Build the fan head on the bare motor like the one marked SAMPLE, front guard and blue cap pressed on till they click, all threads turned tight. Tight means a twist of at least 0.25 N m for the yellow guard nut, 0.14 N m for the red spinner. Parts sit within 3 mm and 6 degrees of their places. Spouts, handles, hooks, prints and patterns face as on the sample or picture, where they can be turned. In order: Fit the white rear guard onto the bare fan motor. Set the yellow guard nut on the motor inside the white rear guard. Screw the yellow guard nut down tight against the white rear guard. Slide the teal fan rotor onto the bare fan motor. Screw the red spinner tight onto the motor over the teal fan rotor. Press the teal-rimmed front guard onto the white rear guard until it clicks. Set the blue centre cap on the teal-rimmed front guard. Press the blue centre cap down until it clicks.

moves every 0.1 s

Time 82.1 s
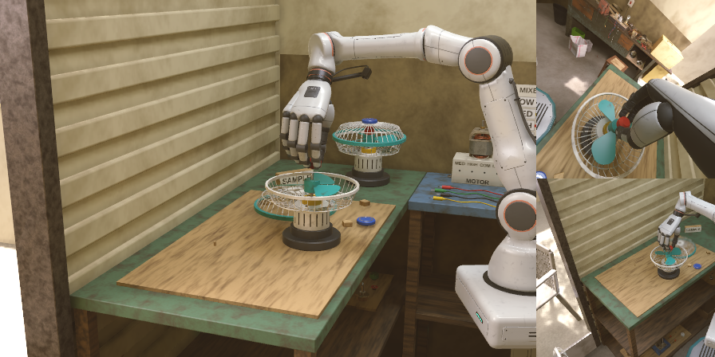C515 R529605670500600502462502407021t522547676i531590678m505589678r482584673l461586655e623541644

hold
R500499499499500501500
hold
R501500500
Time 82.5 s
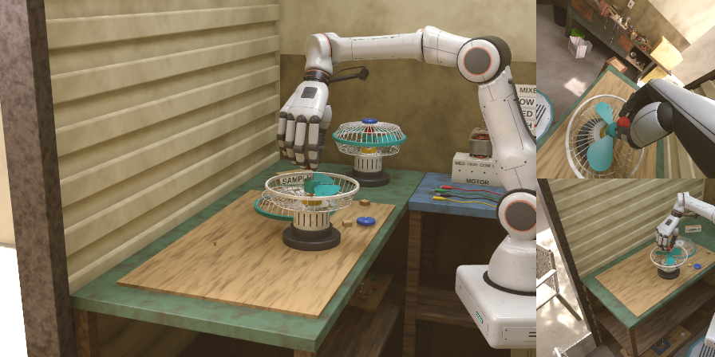C515 R528606669500600501463501407021t522547676i531590678m505589678r482584673l461586655e622541644

hold
hold
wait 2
R502499500
hold
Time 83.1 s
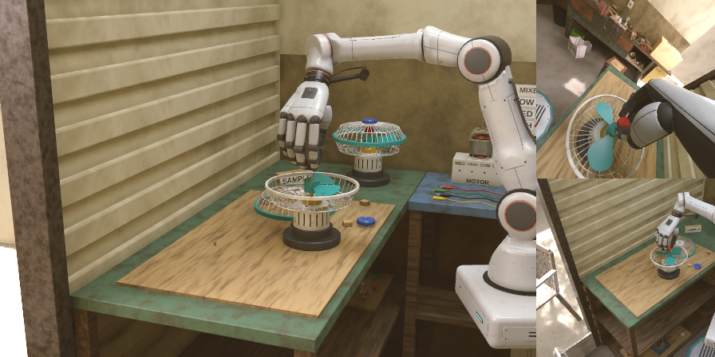C515 R528606669499600501463501407021t522547676i531590678m505589678r482584673l461586655e623541644

hold
hold
R501501501499500500500
R502502503498500501500
R502503504497500501500
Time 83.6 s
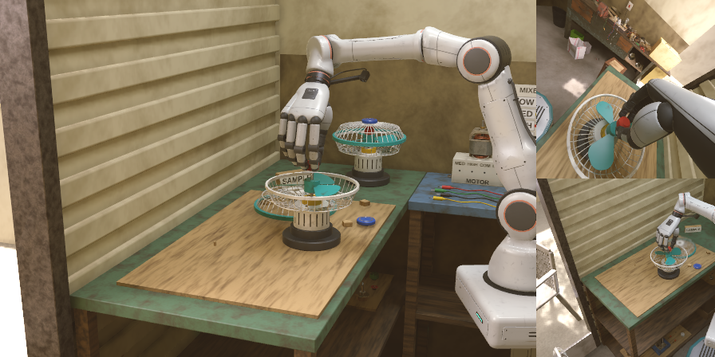C515 R528607670499600499463499407021t522547676i531590678m505589678r482584673l461586655e622541644

R502504503496500501500
R502505502
R502505502499500500500
R501504500
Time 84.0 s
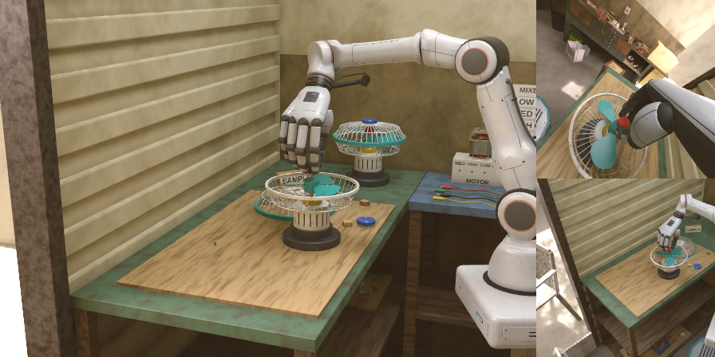C515 R529609670498600496463495407021t522547676i531590678m505589678r482584673l461586655e622541646

R500505500
R501505499
R501506500
R501506500
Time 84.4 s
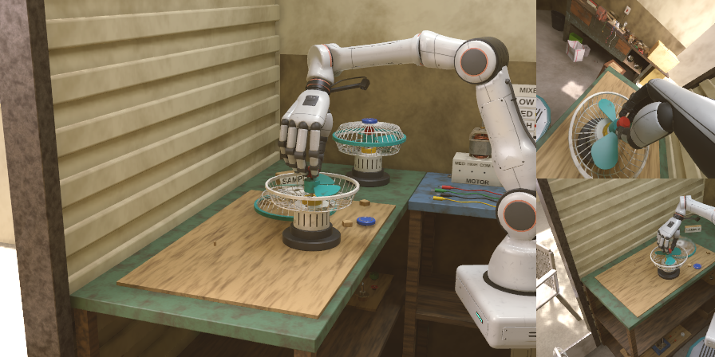C515 R529611670498600496463495407020t522547676i531589678m505589679r482584673l461586655e622541646

R501505500
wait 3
Rt500514496i499491497m501493497
R502500500t500502500i500498500m500499500
Rt500499500i500501500m500501500r500501500l500501500
